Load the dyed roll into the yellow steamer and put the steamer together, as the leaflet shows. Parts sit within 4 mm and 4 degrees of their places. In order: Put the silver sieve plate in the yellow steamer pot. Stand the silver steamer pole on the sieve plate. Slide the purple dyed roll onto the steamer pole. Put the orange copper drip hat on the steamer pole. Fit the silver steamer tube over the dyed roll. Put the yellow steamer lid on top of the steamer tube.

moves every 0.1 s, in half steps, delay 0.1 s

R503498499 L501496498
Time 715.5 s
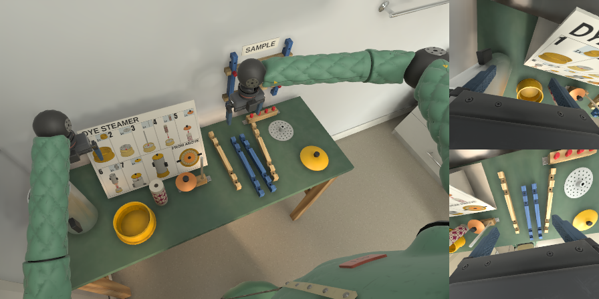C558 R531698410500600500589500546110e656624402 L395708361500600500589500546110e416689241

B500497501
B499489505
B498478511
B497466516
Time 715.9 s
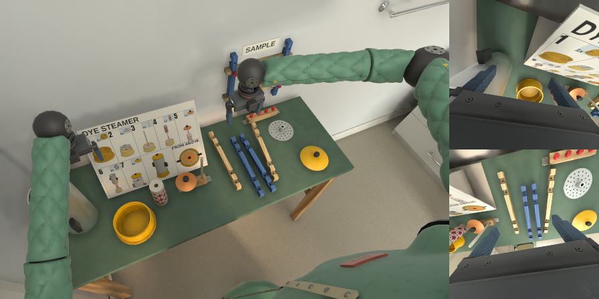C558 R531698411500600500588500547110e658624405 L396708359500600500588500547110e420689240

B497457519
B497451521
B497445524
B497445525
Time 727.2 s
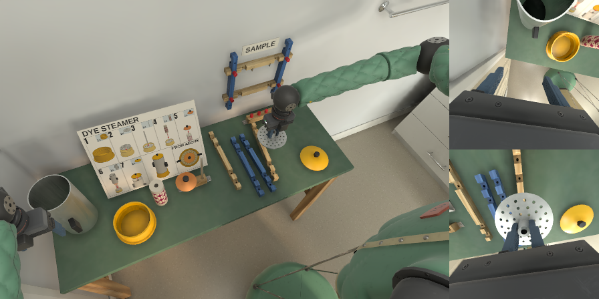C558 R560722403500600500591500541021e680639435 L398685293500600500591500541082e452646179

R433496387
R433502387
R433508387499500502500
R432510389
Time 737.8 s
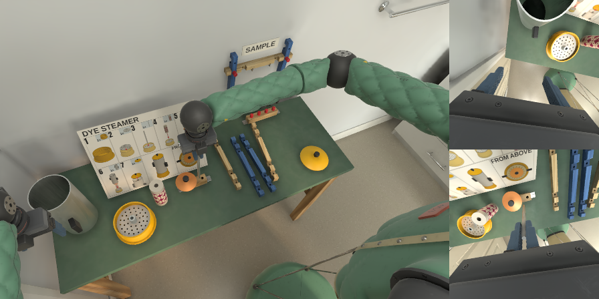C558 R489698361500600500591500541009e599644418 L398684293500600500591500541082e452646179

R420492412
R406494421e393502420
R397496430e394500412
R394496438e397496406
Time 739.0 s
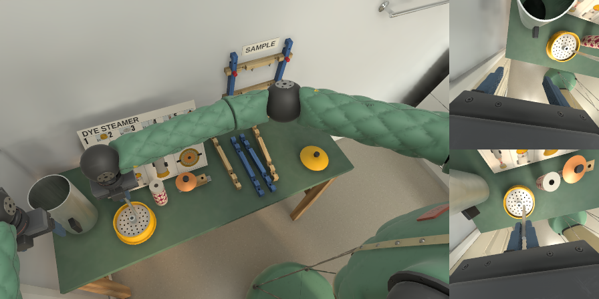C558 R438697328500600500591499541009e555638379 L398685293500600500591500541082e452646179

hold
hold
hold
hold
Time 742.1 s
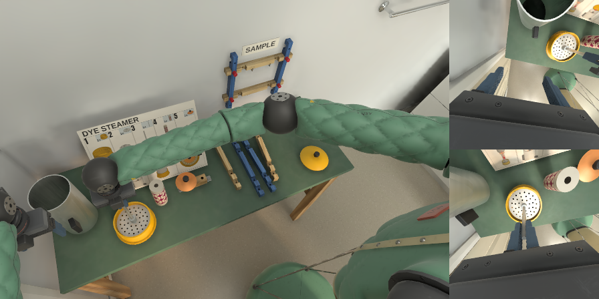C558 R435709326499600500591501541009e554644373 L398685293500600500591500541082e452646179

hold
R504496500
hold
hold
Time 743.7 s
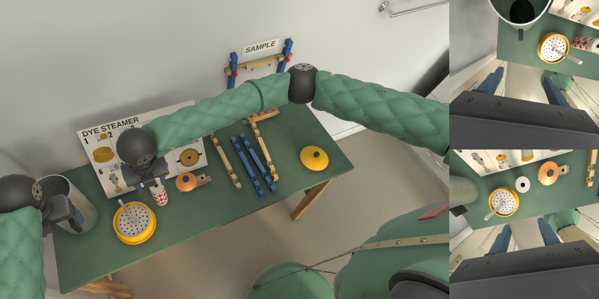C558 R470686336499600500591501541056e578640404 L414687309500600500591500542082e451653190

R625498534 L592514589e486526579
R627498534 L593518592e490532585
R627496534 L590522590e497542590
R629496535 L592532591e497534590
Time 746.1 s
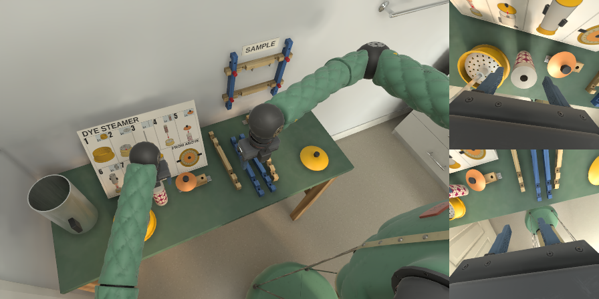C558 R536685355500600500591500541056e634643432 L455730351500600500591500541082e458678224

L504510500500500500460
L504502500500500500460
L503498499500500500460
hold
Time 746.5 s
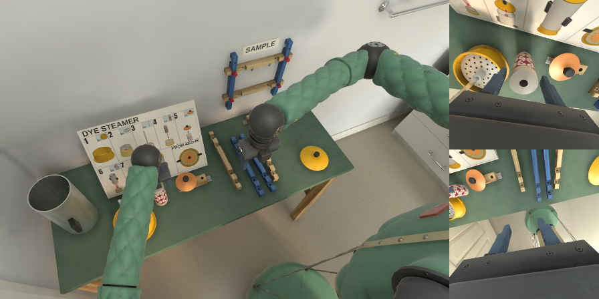C558 R536685355500600500591500541056e634643432 L455732351500600500591500541049e459679224

hold
hold
R502498501
R488508503 L503476499500500500492
R469520506 L501446498
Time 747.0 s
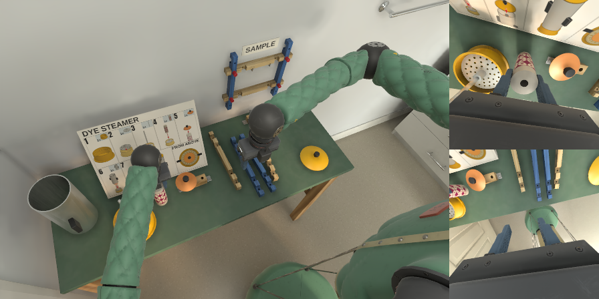C558 R535685355500600500591500541056e634643431 L455732351500600500591500541047e458679224

R444538509 L496410490
R420554514 L492382479500500500504
R406562517500498500500e440532468 L486372466
R402566517 L483368458
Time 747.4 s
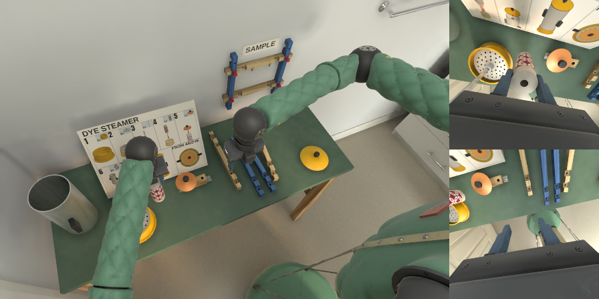C558 R521695358500600500591500541056e624647427 L453712348500600500591500541046e453671221

R401570519 L481366453e453416473
R402568521 L482370451e445396470
R404568520 L481374453e454398470
R403570519 L482378455e467418475
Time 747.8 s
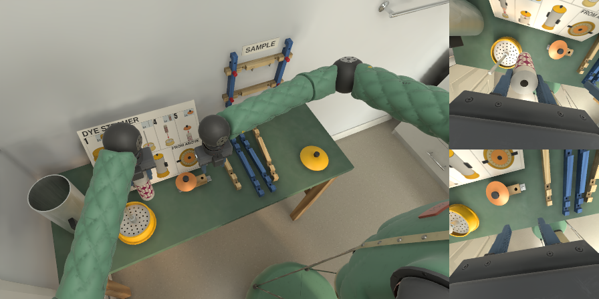C558 R496712363501600500591500542056e610653419 L448682337500600500591500541047e443651213

R415570516 L486404466e478438484
R429572513 L492434477e482448490
R452562510 L497458486e488462497
R478544506 L501478494
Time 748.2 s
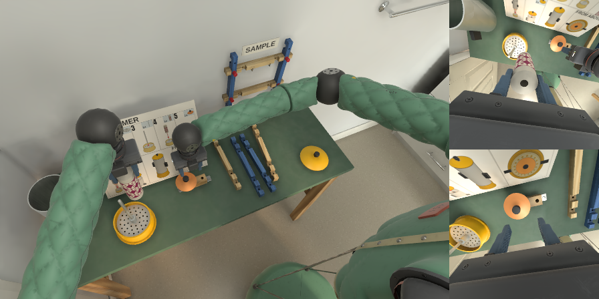C558 R481726366501600500591500542056e599657410 L445667332500600500591500541047e440638208

R495526502 L503488497
R500514500
R503502499500500500500
hold
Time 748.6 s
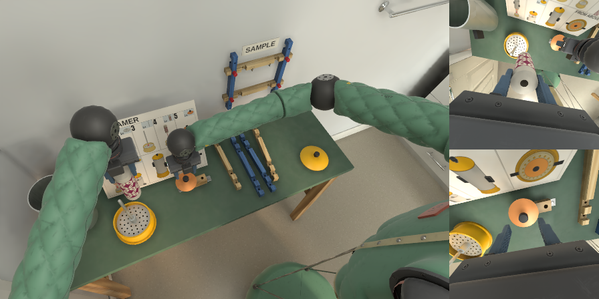C558 R479731366500600500591500542056e598659409 L445666331500600500591500541047e439638208

hold
hold
hold
hold
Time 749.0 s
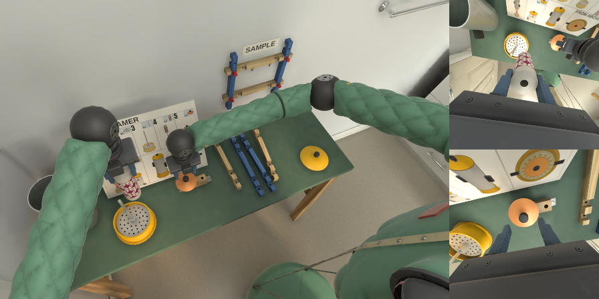C558 R479731366500600500591500542056e598659409 L445666331500600500591500541047e439638208

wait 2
R503498499
hold
R503514499 L493496495
R502536501499502502500 L479498489
R503548499 L469498485
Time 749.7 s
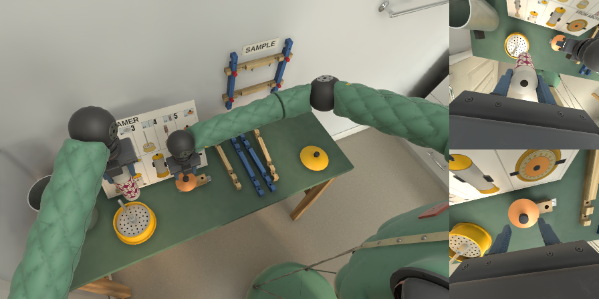C558 R479735366500600500591500541056e598660408 L442666330500600500591500541047e439637207

R503546499 L467498481
R503534499502500501500 L470502483501500503500
R502520501502500501460 L475508487
R503504499500500500460 L486514492
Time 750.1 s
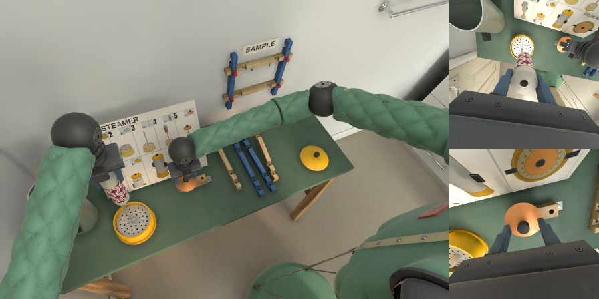C558 R479743366500600500591500541056e598663406 L435668327500600500591500541047e440635202

R504498500500500500460 L497520497
R503496499500500500460 L503528499
R503496499500500500469 L504536500
L503554499
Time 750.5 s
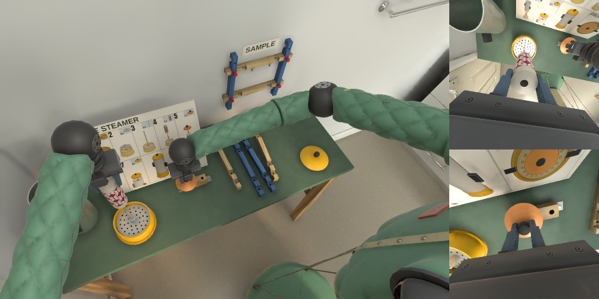C558 R479744366500600500591500541022e597663406 L434676326499600500591501541047e441637201

L503576499
L504590500
L504592500
L503590499
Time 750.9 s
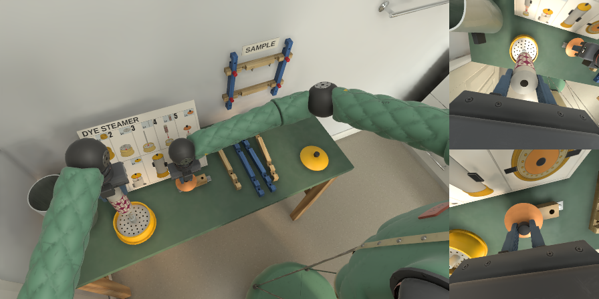C558 R479744366500600500591500541022e597663406 L434696326500600500591500541047e443642200

L503592499
L504576500
L504560500e505524513
L503536499
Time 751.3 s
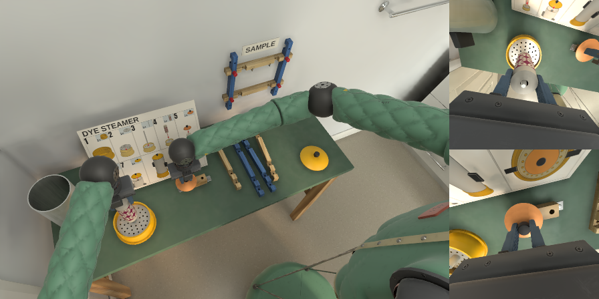C558 R479744366500600500591500541022e597664406 L434711326500600500591500541047e445648200

L503516499
L503504499
L503498499
hold
hold
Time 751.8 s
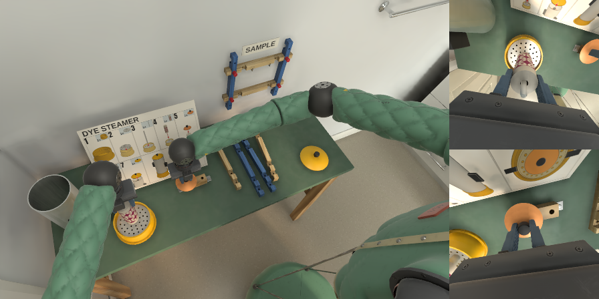C558 R479744366500600500591500541022e597664406 L434713326499600500591501541047e445648200

R502498501 L503498499500500500521
hold
hold
hold
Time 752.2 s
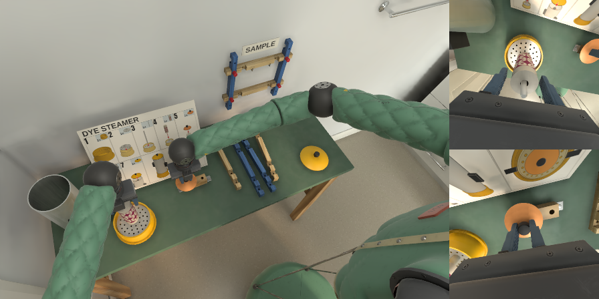C558 R479744366500600500591500541022e597664406 L434714326500600500591500541068e445649200

R503490499 L503488499
R503470499 L503468499
R500446496 L503444499
R489422485 L503424499
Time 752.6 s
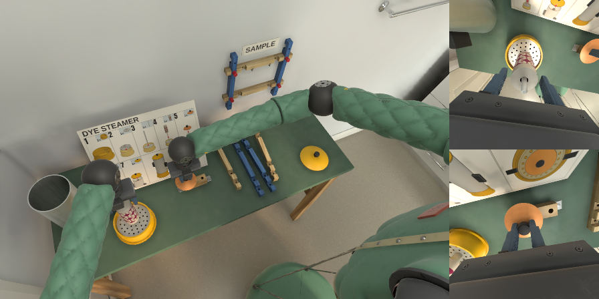C558 R479738366500600500591500541022e597661407 L434708326499600500591500541068e445646200

R477410468 L498420495
R457400449e439468474 L481428479
R444400437e426470460 L459442459498500499472
R440402431 L434458435
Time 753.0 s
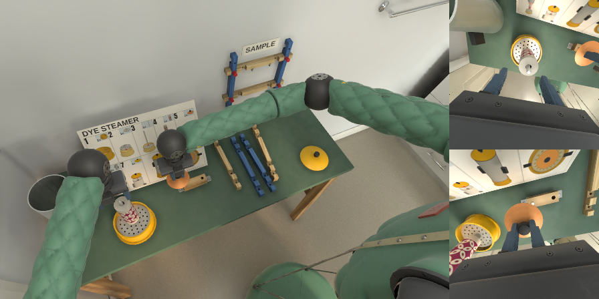C558 R470719357500600500591500541022e587654404 L430694322499600500591501541068e443639196

R440402431 L418468422
R441402429 L410472414
R443404434 L415472418500498500500
R446408438 L422474423
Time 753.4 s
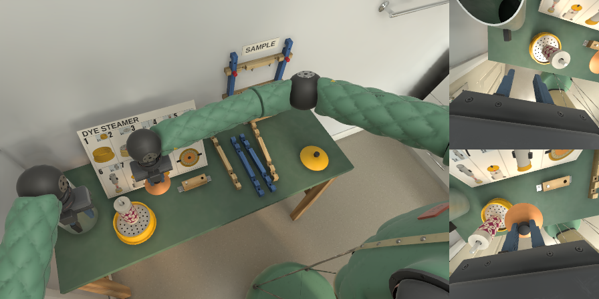C558 R456699342500600500591500541022e572644396 L410688305500600500591500541040e444628183

R455422446e435468444 L434478435
R469442461 L452484454
R480464476 L471488472
R490478487 L485492485
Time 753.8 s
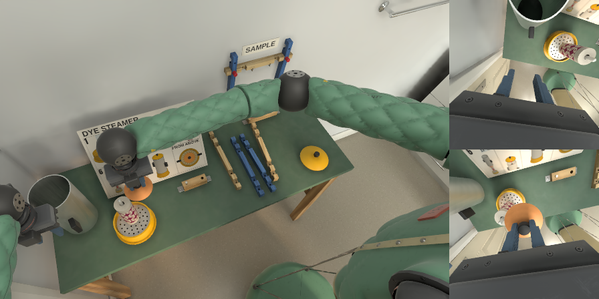C558 R448686333500600500591500541022e563638389 L398685294500600500591500541040e446621177

R496486494 L495494491
hold
hold
hold
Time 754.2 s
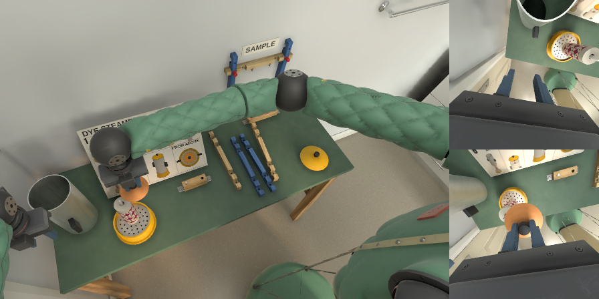C558 R447685332500600500591500541022e561637388 L398685293500600499591500541040e446621176

hold
hold
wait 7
R489498491
R472498484
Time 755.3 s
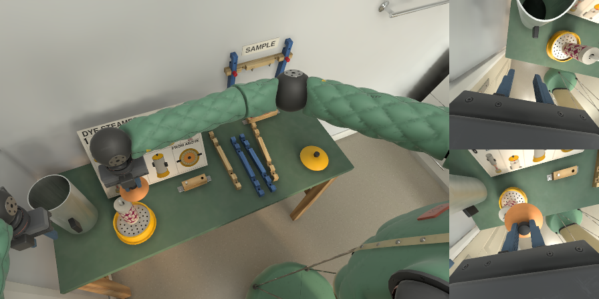C558 R447685332500600500591500541022e561637387 L398685293500600499591500541040e446621176

R464498478
R463500480
R465504481
R470508483
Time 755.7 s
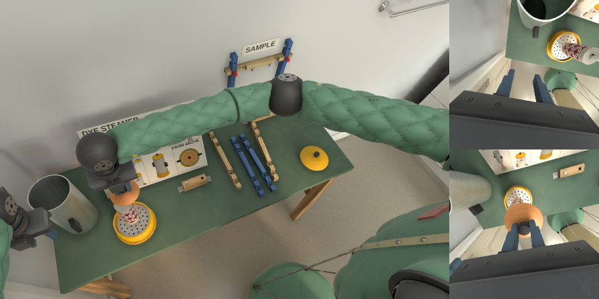C558 R438686328501600500591500541022e554635379 L398685293500600499591500541040e446621176

R484512491
R497514497
R502514501
R503514499
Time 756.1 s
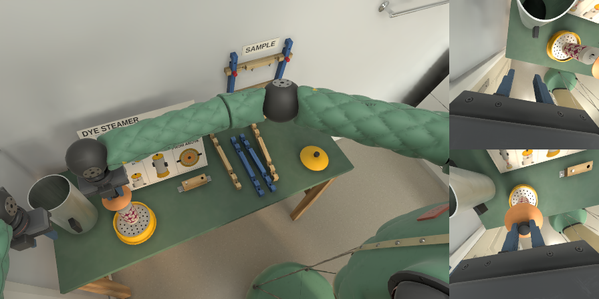C558 R435689326500600500591500541022e552635376 L398685293500600499591500541040e446621176

R503518499
R503522499
R503518499
R503510499
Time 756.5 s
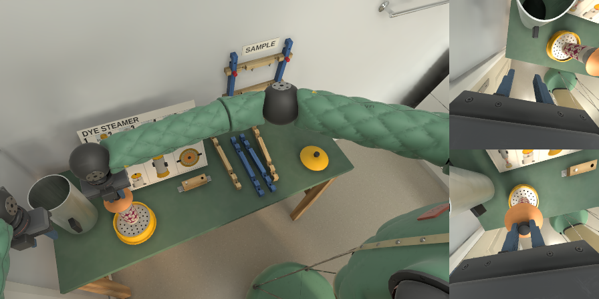C558 R434695326500600500591500541022e553637375 L398685293500600499591500541040e446621176

R504502500e490510476
hold
hold
hold
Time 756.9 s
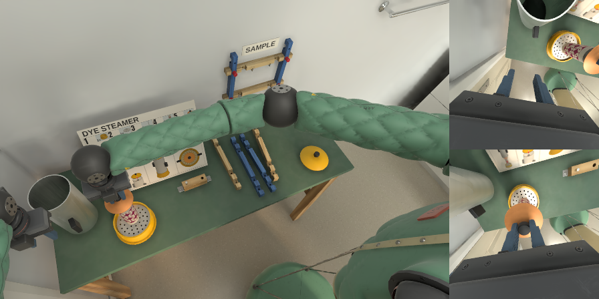C558 R435695326500600500591500541022e553639375 L398685293500600499591500541040e446621176

R503498499500500500518
hold
hold
hold
hold
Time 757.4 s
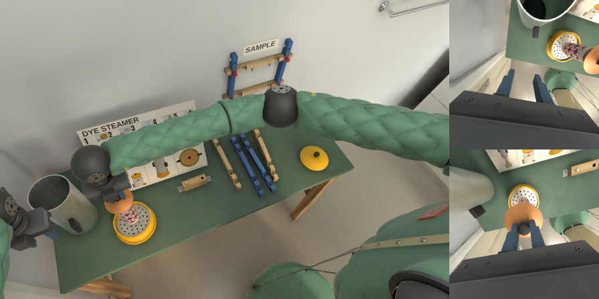C558 R434695326500600500591500541028e553639375 L398685293500600499591500541040e446621176

hold
R505492498
R505472498
R504450500
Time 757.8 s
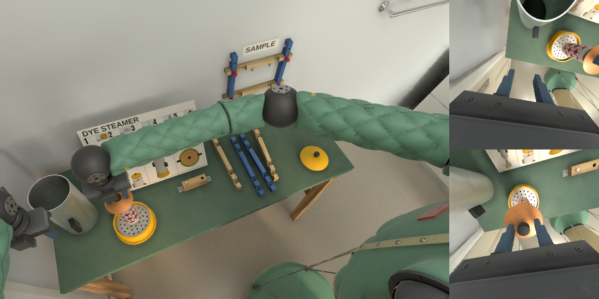C558 R435694326500600500591500541040e553638376 L398685293500600499591500541040e446621176

R504432500
R510424502 L503496503
R530436506 L501494522
R557456514500500500515e522502531 L500494546
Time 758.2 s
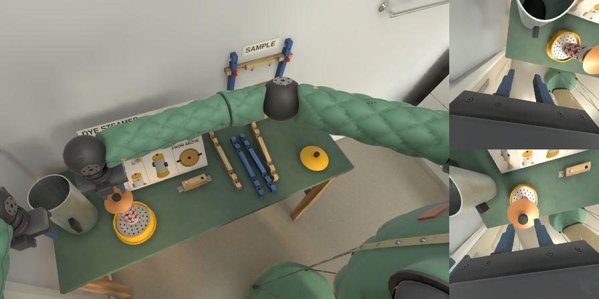C558 R436681326500600500591500541040e553631380 L398685294500600499591500541040e445622178

R586480522 L500494576
R612496528 L499494604e476568607
R625506529 L497494618e476564622
R625512527 L497494618502500501500
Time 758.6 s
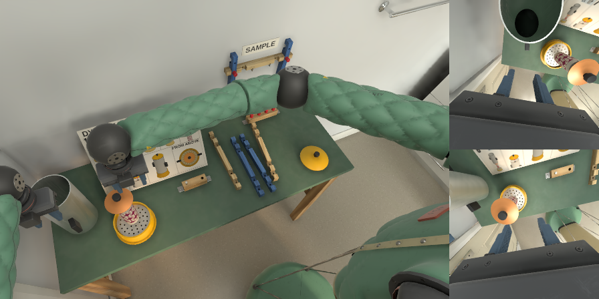C558 R458678332499600500591501541055e568637396 L397684315500600499591500541040e441634197

R624514525 L498500608
R624514525e580532558 L497508590
R624512525e584534553 L499516558
R627514524 L501520533
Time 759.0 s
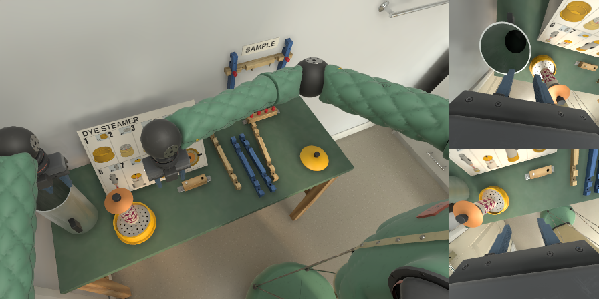C558 R484682338499600500591501541055e587643410 L396687335501600500591499541040e439641216

R614512523 L502516510
R604512522 L502510501
R576508515 L503502499
R552506511 L502500501
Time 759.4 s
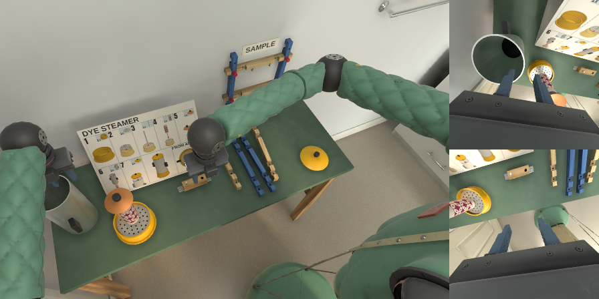C558 R504684342499600500591501541055e604646419 L396689337500600500591500541040e440643217

R528504505
R514502502
R507500499
hold
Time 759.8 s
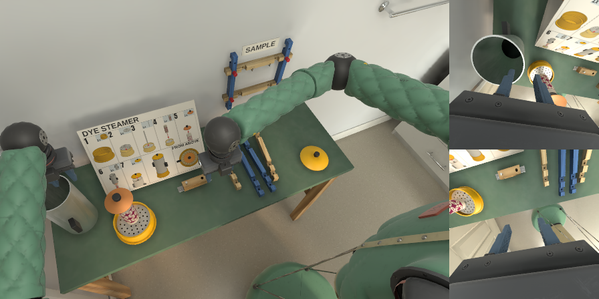C558 R509685343500600500591500541055e607646421 L395690337500600500591500541040e440643217

hold
R504496500
L504498500
L503516497
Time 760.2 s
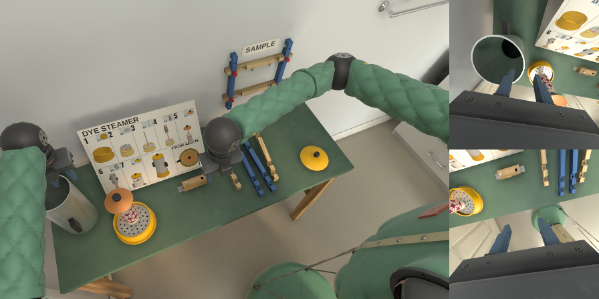C558 R509685343500600500591500541055e607646421 L396690337500600500591500541040e440643217

L502536494
L502550496
L503552499
L503546499499502502500
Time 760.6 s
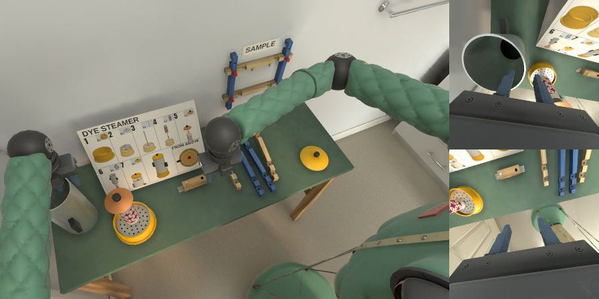C558 R509685343500600500591500541055e607646421 L395700336500600500591500541040e441646217

L503534497
L504516500500500500500
L504508500500500500460
hold
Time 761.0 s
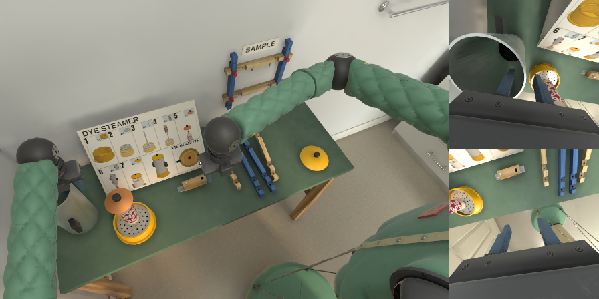C558 R509685343500600500591500541055e607646421 L396706336500600500591500540023e442648217

hold
hold
R506498501 L503492499
R526504511 L504470500
